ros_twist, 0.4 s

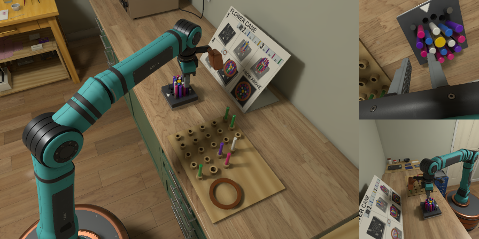R 664 421 129, 0 0 -100, 0 100 0, 28. Camera 444 -363 861, 15 62 -77, 97 -24 0

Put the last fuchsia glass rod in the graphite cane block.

twist: {linear: {x: 0.040, y: -0.224, z: 0.000}, angular: {x: 0.00, y: 0.00, z: 0.00}}
gripper: {position: 0.028}
